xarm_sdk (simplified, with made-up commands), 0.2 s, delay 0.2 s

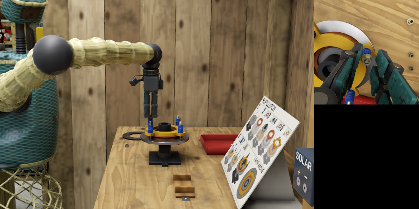R 644 -127 177, 0 0 -100, -21 98 0, 25. Base. Camera 881 -1688 512, -13 97 -19, 99 14 1
arm.set_servo_cartesian([644.0, -126.7, 176.7, 179.8, 0.0, -168.0])
arm.set_gripper_position(188)
base.move(0.0, 0.0, 0.0)

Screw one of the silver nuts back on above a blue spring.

arm.set_servo_cartesian([644.0, -126.5, 176.0, 179.8, 0.0, -168.1])
arm.set_gripper_position(0)
